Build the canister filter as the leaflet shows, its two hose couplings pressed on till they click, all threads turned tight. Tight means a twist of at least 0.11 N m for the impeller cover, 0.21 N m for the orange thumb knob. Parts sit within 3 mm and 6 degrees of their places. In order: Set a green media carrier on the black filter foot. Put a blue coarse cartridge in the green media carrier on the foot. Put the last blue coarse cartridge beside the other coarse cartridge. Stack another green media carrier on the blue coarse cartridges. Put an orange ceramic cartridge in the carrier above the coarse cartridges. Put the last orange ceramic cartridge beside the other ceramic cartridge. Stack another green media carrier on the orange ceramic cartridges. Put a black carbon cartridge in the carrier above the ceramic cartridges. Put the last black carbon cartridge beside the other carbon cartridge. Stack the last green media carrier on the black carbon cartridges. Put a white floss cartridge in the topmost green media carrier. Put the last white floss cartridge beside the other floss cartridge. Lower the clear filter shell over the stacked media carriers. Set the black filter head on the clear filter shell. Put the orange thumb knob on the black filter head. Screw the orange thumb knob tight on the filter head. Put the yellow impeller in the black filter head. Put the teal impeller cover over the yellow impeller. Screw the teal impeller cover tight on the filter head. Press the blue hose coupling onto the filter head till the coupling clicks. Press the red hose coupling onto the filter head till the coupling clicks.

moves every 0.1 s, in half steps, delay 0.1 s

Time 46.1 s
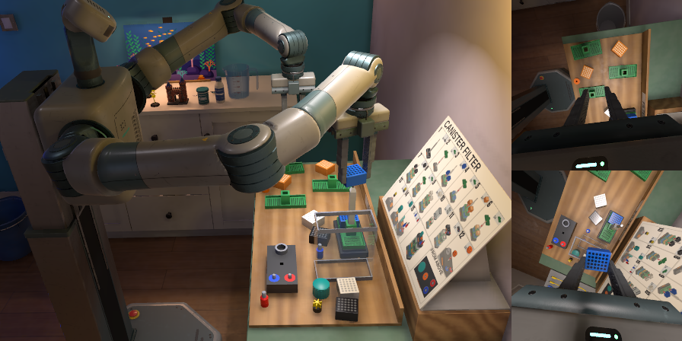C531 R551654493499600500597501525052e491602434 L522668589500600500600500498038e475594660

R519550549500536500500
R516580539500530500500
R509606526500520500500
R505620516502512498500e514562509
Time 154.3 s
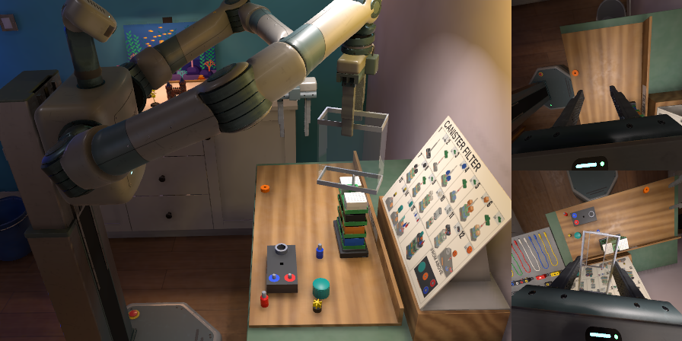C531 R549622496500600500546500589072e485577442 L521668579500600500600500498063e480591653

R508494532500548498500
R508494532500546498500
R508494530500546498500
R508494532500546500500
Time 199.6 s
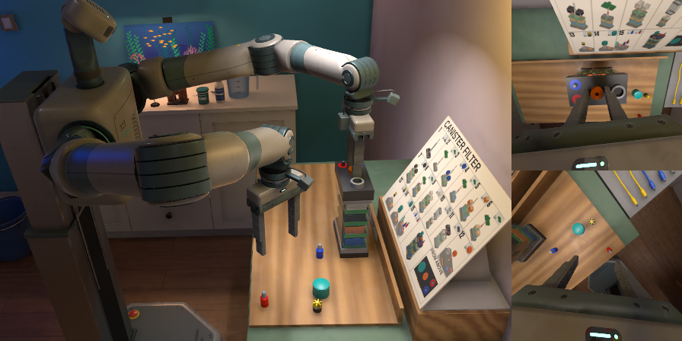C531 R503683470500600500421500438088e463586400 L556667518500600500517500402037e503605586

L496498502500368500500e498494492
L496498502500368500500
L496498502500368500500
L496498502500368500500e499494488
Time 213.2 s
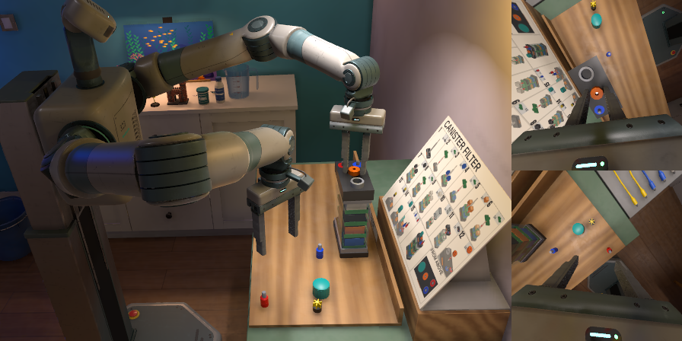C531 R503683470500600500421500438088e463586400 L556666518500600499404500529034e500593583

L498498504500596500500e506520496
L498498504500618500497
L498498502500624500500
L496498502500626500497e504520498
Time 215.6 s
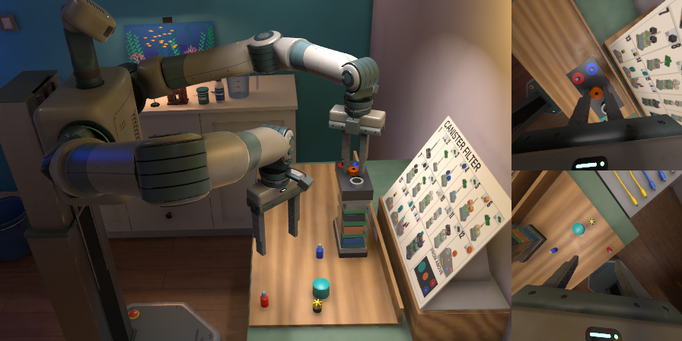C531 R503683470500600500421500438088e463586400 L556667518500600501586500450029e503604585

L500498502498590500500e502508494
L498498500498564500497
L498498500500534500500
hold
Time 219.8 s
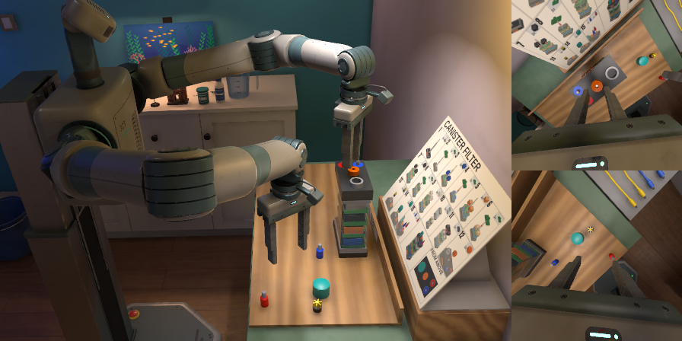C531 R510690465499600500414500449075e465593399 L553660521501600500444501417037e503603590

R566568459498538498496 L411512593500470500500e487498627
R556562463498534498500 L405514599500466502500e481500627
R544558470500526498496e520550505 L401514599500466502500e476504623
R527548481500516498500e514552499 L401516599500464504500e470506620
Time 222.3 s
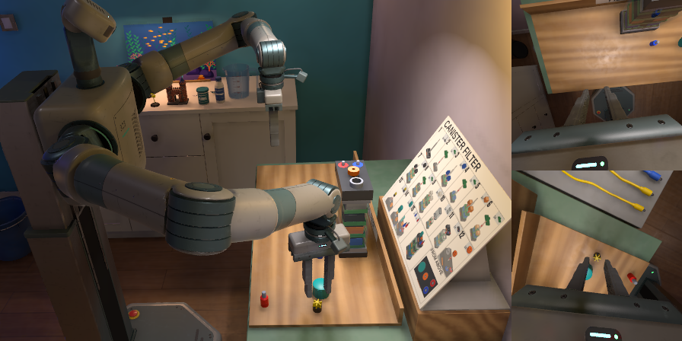C531 R525710455500600500402500478036e470609399 L506668569500600500500500400037e485604651

R498510500
R498522500
R498538498
R498546498
R498542498
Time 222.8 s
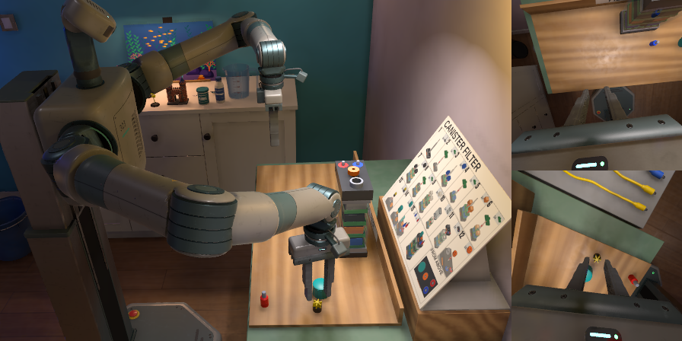C531 R525713455500600500402499478036e471611400 L506668569500600500500500400037e485604651

R498534500
hold
R498508502
hold
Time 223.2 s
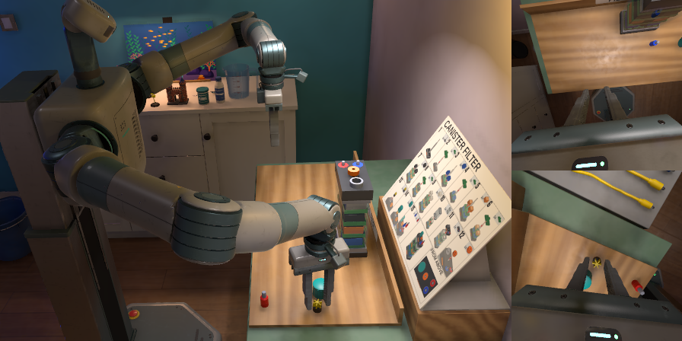C531 R525720455500600500402499478036e472614400 L506668569500600500500500400037e485604651

R498498500502500500483
hold
hold
hold
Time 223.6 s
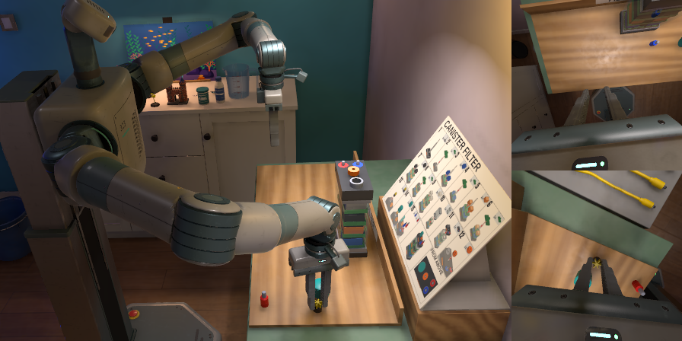C531 R525720455500600500402500478021e472615400 L506668569500600500500500400037e485604651

hold
R498498502498500498497
hold
hold
R498498500500500500500
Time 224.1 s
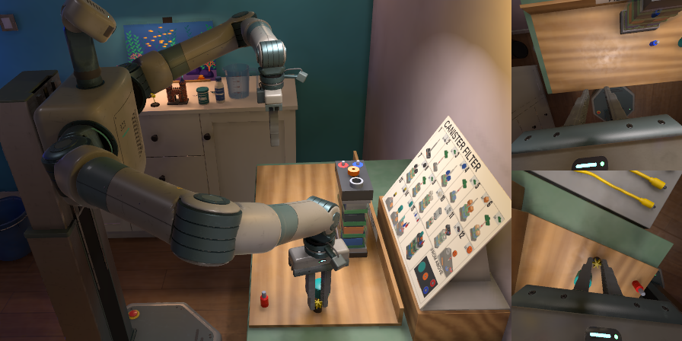C531 R525720455500600500402500478021e472614400 L506668569500600500500500400037e485604651

hold
hold
R498484500
R498466502
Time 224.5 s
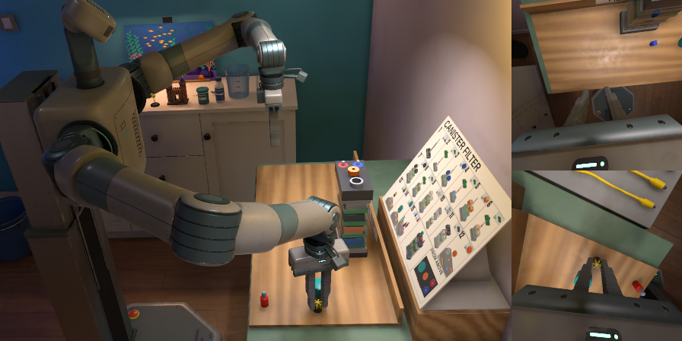C531 R525720455500600500402500478021e472615400 L506668569500600500500500400037e485604651

R503438510500498500500
R507418518500496500500e503456512
R516400533500494500500 Le500494498
R527390549500490500500
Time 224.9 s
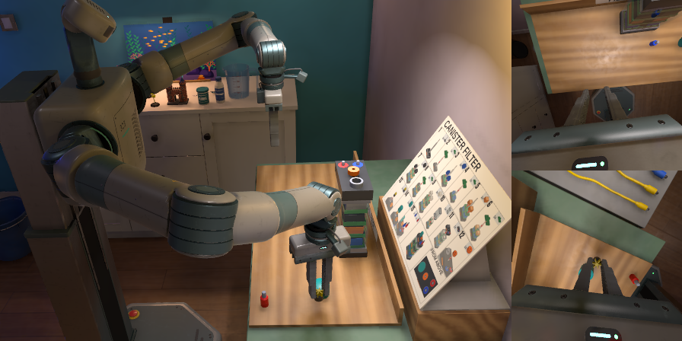C531 R526710456500600500403500477021e471610400 L506668569500600500500500400037e485604651

R535388562500488500500
R540392570500486500500 L498500502
R542398576500486500500
R544402580500486500500
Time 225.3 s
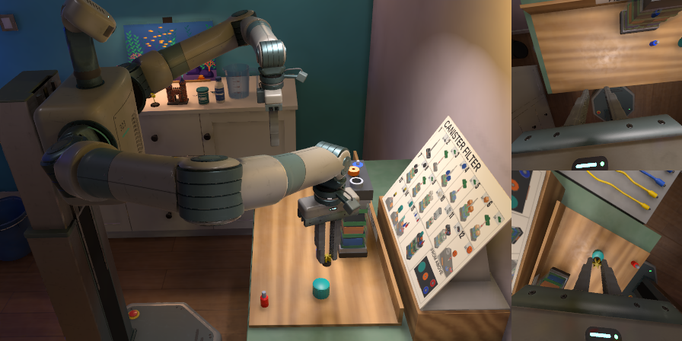C531 R533691467500600500405500470021e475601407 L506668569500600500500500400037e485603651

R546404584500484500500
R548406586500484500500
R548408586500484500500
R548408586500484500500
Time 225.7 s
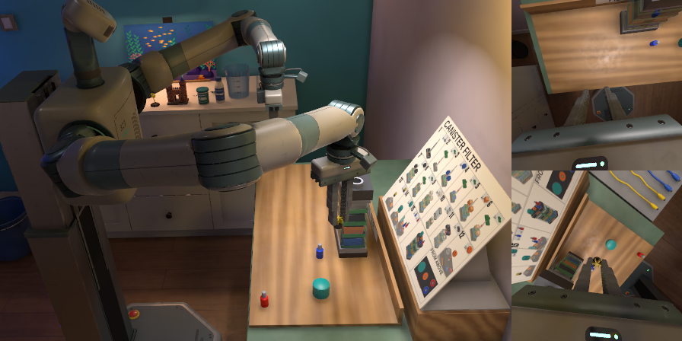C531 R541675482500600500408500461021e481593419 L506668569500600500500500400037e485603651

R546410586500484500500
R546410584500484498500
R542420578500484498500
R538434568500486498500
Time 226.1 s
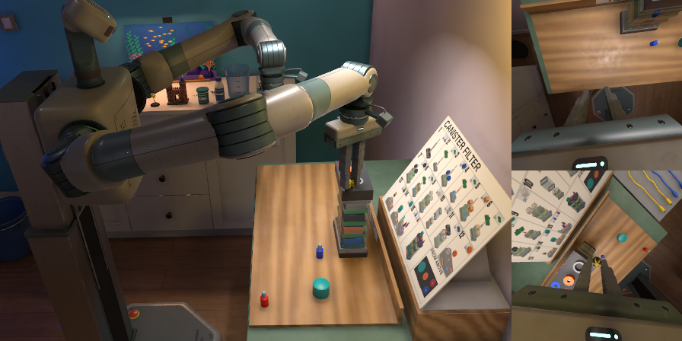C531 R550659496499600500412499452021e488588436 L506668569500600500500500400037e485603651

R529460553500490500500
R520484535500494500500
R509502520
R502508508502498498500
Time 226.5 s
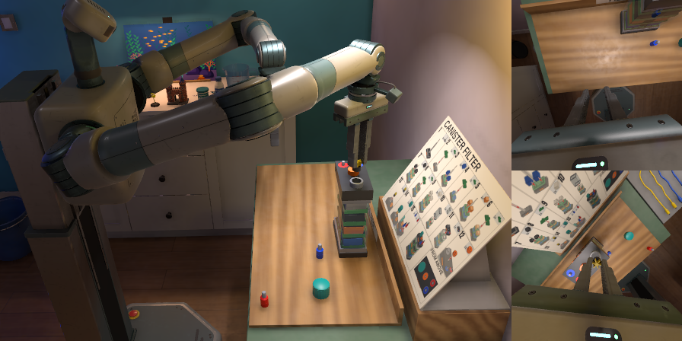C531 R555653505499600499415499447021e491586449 L506668569500600500500500400037e485603651

R500506500
hold
L498498498
hold
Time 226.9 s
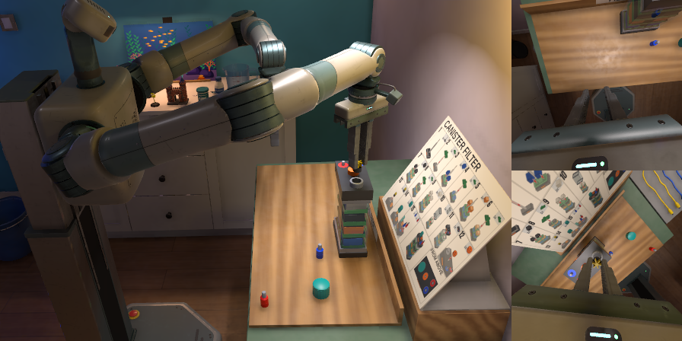C531 R556654506500600500415500447021e491587449 L506668569500600500500500400037e485603651

hold
hold
hold
R496498496
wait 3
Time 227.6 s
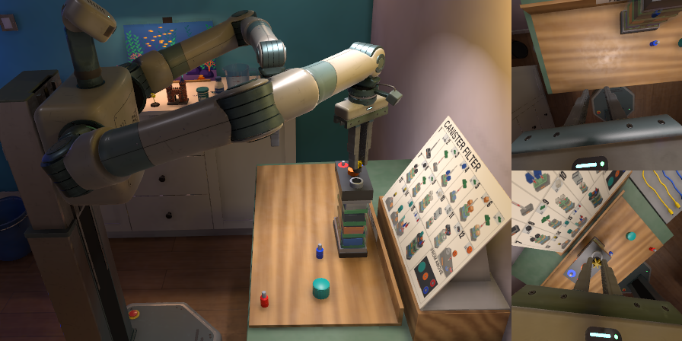C531 R556654506500600500415500447021e491587449 L506668569500600500500500400037e485603651

R496508498
R496520498
R496526496
R496526496500502500500
R498522498
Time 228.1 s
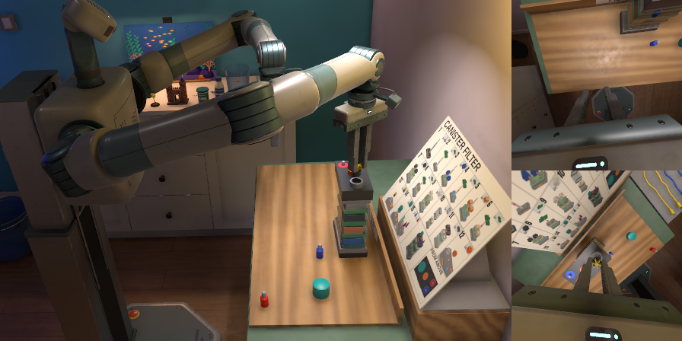C531 R555657506500600500416500447021e492588448 L506668569500600500500500400037e485603651

R498518500
R498514500e505504510
R496512498e504504508
R496506498
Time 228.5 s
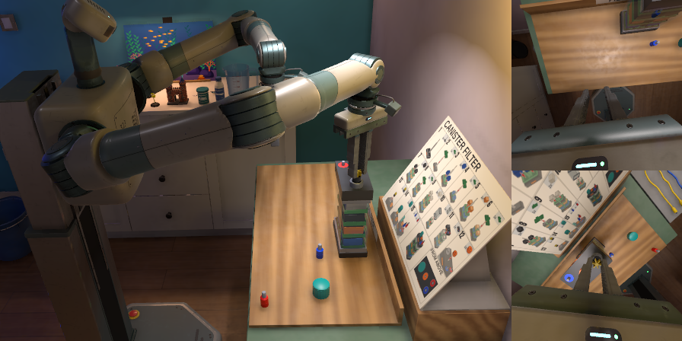C531 R555661505500600500415500447021e492590448 L506668569500600500500500400037e485603651

hold
hold
hold
R498504500
R498510500
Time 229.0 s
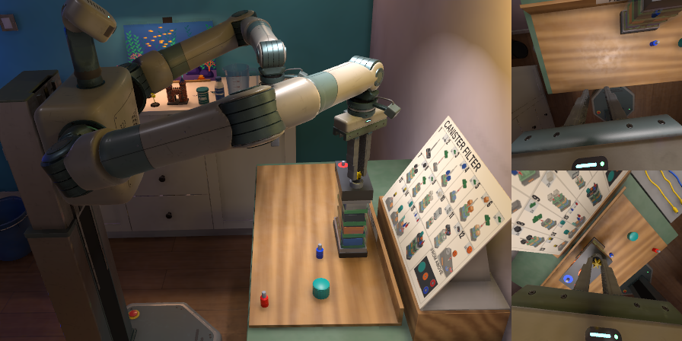C531 R555662505500600500415500447021e492589448 L506668569500600500500500400037e485603651

R498514498
R498512498
R496508498
hold
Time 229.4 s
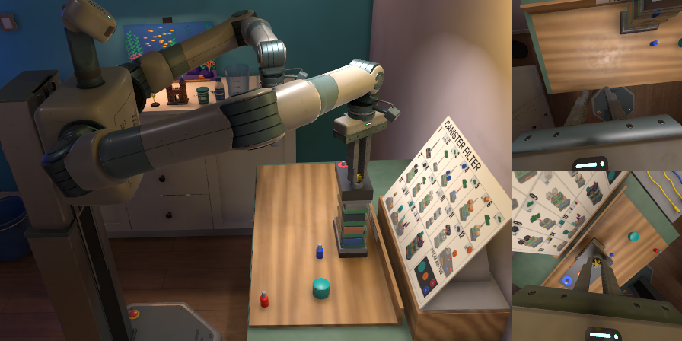C531 R555664505500600500415500447021e492590447 L506668569500600500500500400037e485603651

hold
hold
hold
R498500498500500500510
hold
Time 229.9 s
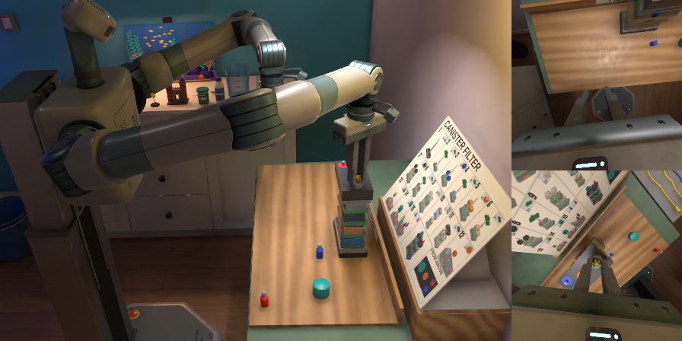C531 R555664505500600500415500447021e492591447 L506668569500600500500500400037e485603651

hold
hold
R498488500
R498474500
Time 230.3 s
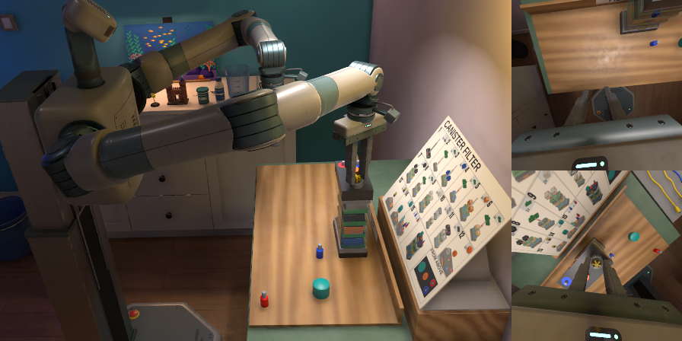C531 R555665505500600500415500447031e492591447 L506668569500600500500500400037e485603651

R498464496500498498500
R499464488500494498500
R505480472500488500503
R512504451500480500500
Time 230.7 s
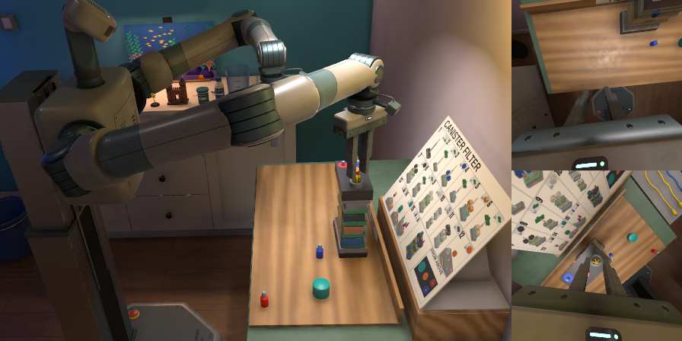C531 R556659504501600500416501446033e492588447 L506668569500600500500500400037e485603651

R516532431500470500504
R518554413500462500500
R509568407500456500504
R493576412500454500500
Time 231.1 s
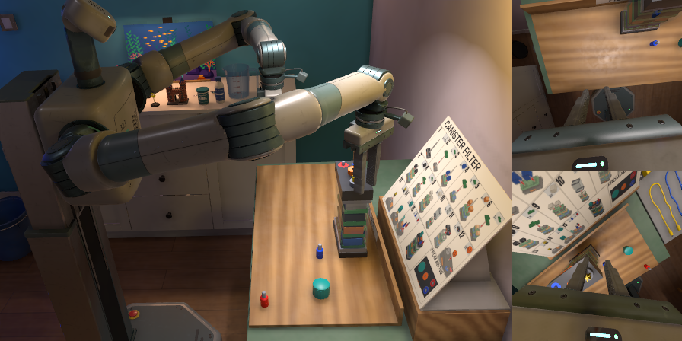C531 R559665493500600500428500431042e491592441 L506668569500600500500500400037e485603651

R472580423500452500503
R453584434500452500500
R435586445500452500504
R421588452500452500500
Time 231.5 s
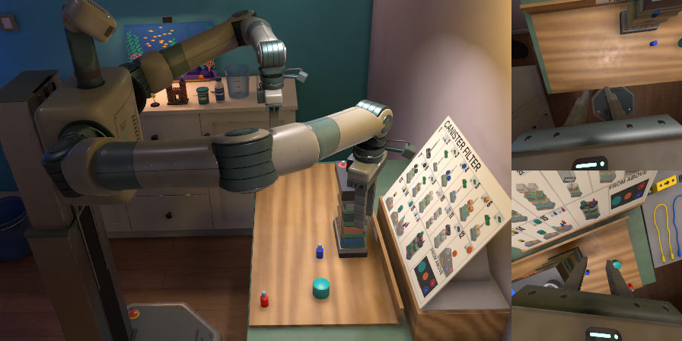C531 R554680479500600500451500413049e488600428 L506668569500600500500500400037e485603651

R414588458500452500504e466534430
R408590463500452500500e464536432
R410588467500454500500
R418584472500460500500
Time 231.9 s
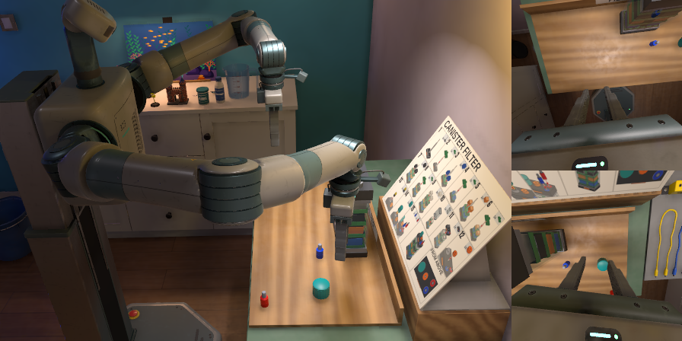C531 R540696472501600500478500402053e482607414 L506668569500600500500500400037e485603651

R437572479500470502500
R459558488500482502500
R478538495500490502503
R490520497
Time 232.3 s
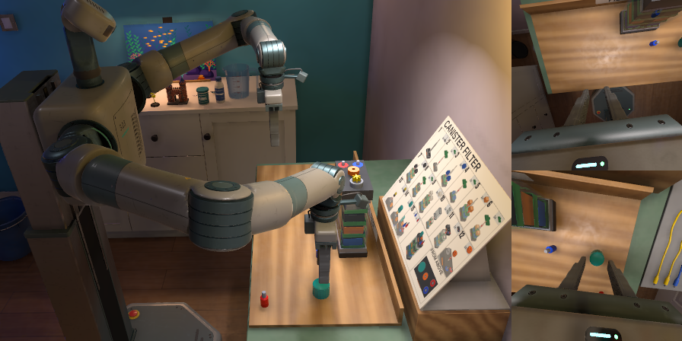C531 R530708468500600500495500400053e478613407 L506668569500600500500500400037e485603651

hold
R498500500
hold
hold
hold
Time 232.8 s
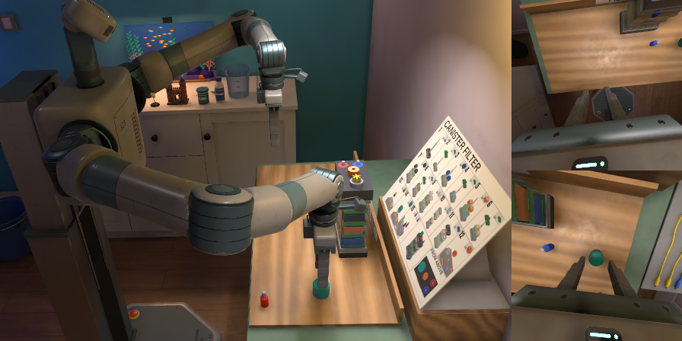C531 R529710468500600500496500400056e478615406 L506668569500600500500500400037e485603651

hold
hold
hold
R498496502
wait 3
R498508502
R498520502
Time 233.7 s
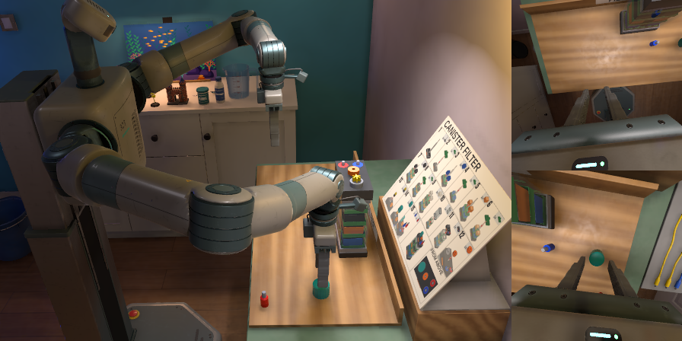C531 R529710468500600500496500400056e478615406 L506668569500600500500500400037e485603651

R498534500
R498542500
R498540500
R498532500
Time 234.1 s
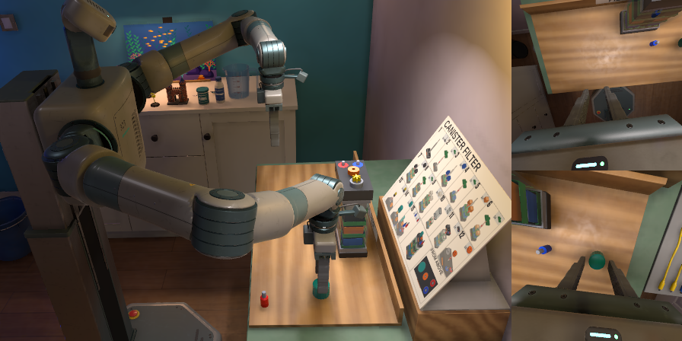C531 R529716469500600500496500400056e478617407 L506668569500600500500500400037e485603651

R498518500
hold
hold
R498498500500500498483
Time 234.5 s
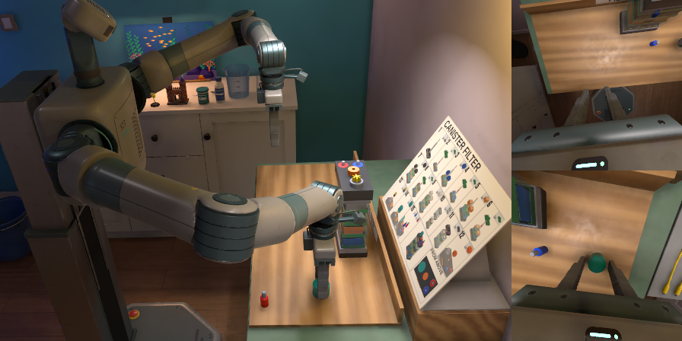C531 R529720469500600500496500400056e479620407 L506668569500600500500500400037e485603651

hold
hold
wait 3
R498482502
R502466502500498500500
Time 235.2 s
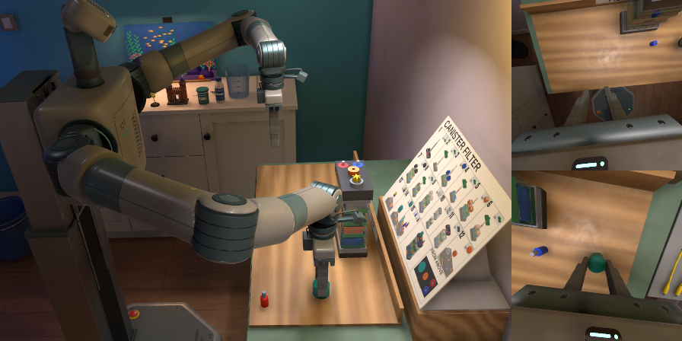C531 R529720469500600500496500400041e479620407 L506668569500600500500500400037e485603651

R514440507500490500500e505468510
R529422513500480500500e511462519
R547404522500470500500e518456531
R559396527500460500500e526456545
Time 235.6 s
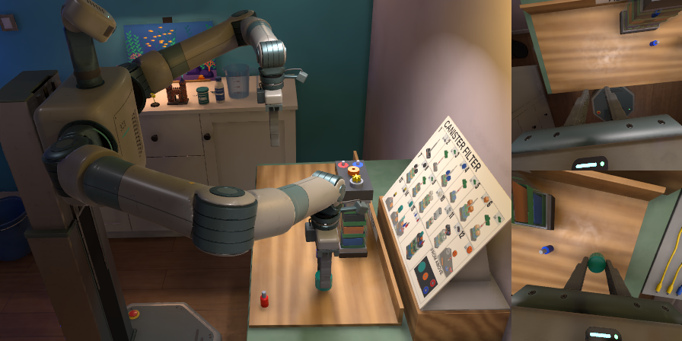C531 R531713469500600500499500400041e479615408 L506668569500600500500500400037e485603651

R568392531500456500500
R570390532500454500500
R568392531500454500500
R568392533500454500500
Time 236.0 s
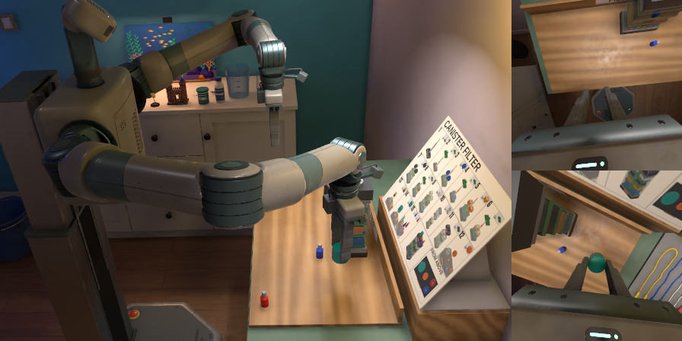C531 R543693474500600500526500403041e483608416 L506668569500600500500500400037e485603651

R562392535500452500500
R556392539500452500500
R546394544500452498500
R539396550500454498500
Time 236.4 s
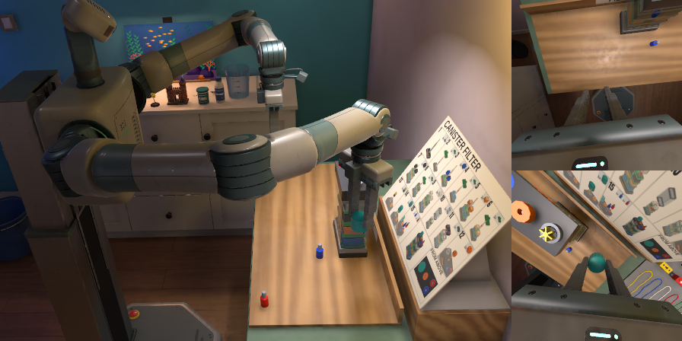C531 R553677479499600500549501413041e488601427 L506668569500600500500500400037e485603651

R523400557500454498500
R509404566500454500500
R492410575500454498500
R480420579500456498500
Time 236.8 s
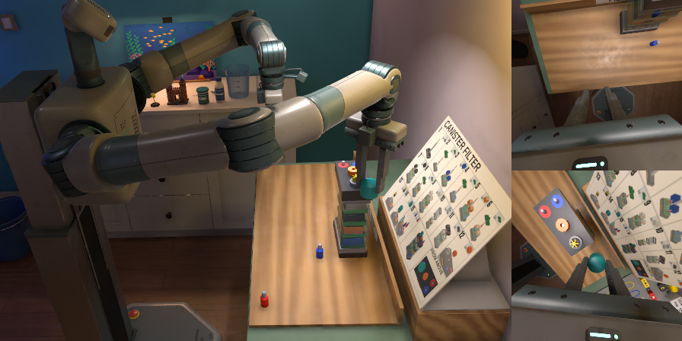C531 R560659488500600500572501430041e491595439 L506668569500600500500500400037e485603651

R474444571500462500500e505470554
R475470559500470500500
R482500539500480500500
R489518523500488500500
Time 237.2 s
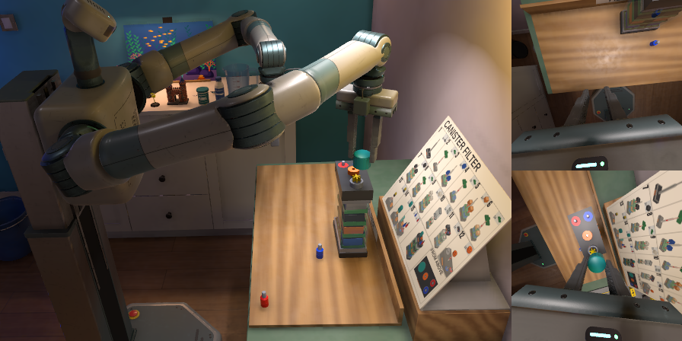C531 R557646503500600500588500452041e492589447 L506668569500600500500500400037e485603651

R494524508
R496520502
R496512500
hold
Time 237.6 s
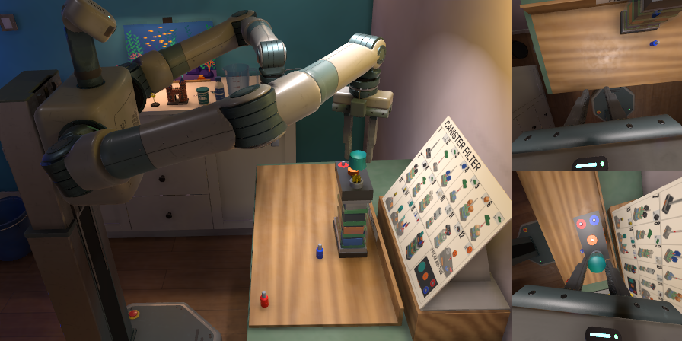C531 R556650506500600500590500457041e492590448 L506668569500600500500500400037e485603651

hold
hold
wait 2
R496498496
hold
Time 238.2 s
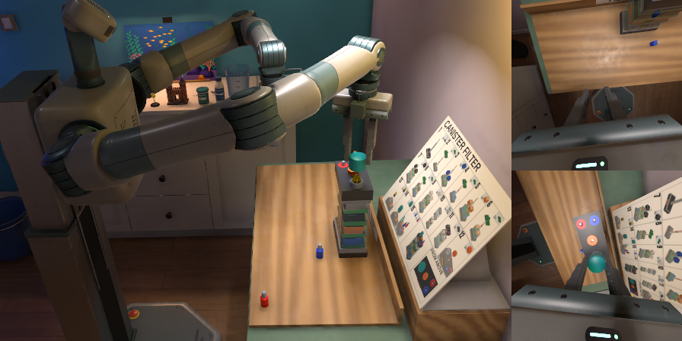C531 R555651506500600500590500457041e493590448 L506668569500600500500500400037e485603651

hold
R498498498
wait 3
R498512498
R498524498
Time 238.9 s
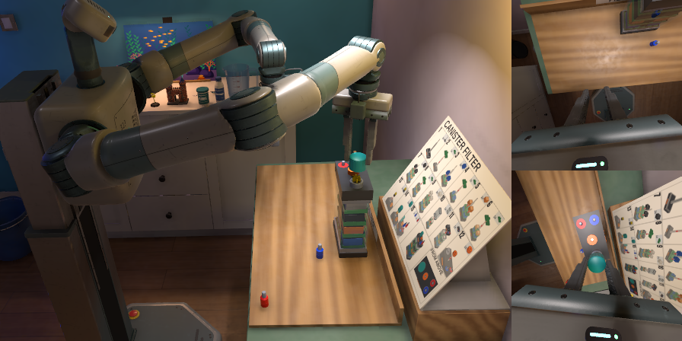C531 R555651506500600500590500457041e492590448 L506668569500600500500500400037e485603651

R498536498498500500500
R498538498
R498532500
R496524500
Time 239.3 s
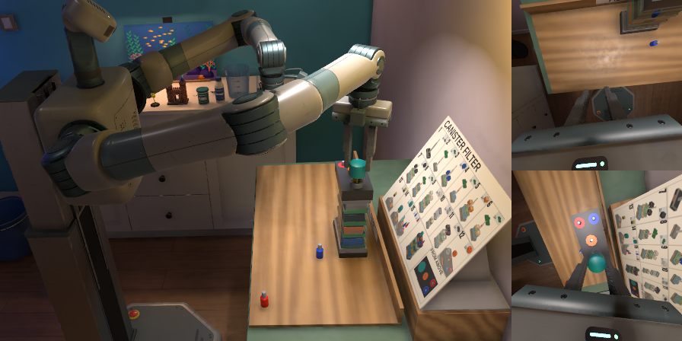C531 R556656505500600499590500457041e493593447 L506668569500600500500500400037e485603651

R496518500
R498514498
R498508498
hold
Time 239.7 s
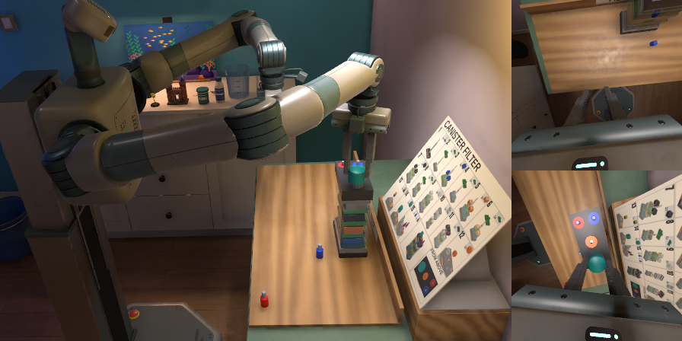C531 R555660506500600499590500457041e494595447 L506668569500600500500500400037e485603651

hold
hold
R498502498
R498506498
R498508498
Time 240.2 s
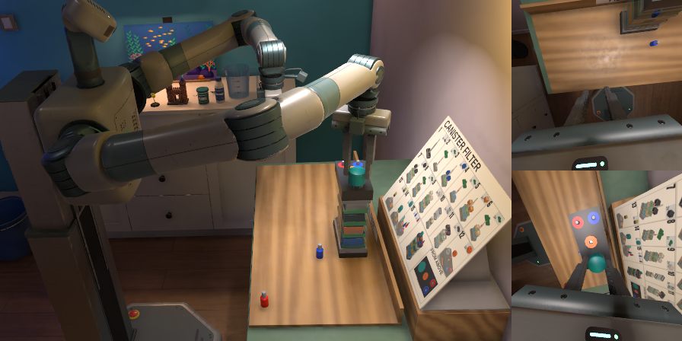C531 R556661506500600499590500457041e494596447 L506668569500600500500500400037e485603651

R498506498500506500500
R498504498500542500500
R498502498500580500500
R498502498500610500500
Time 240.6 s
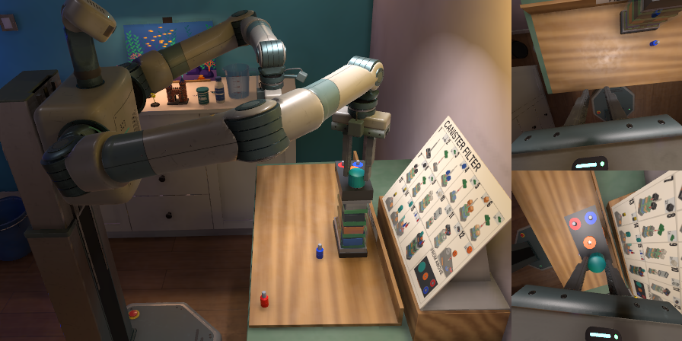C531 R555662506500600499584500445042e494596447 L506668569500600500500500400037e485603651

R498502498500620500500e499486510
R498502498500624500500
R498502498500624500500
R498502498500624500500
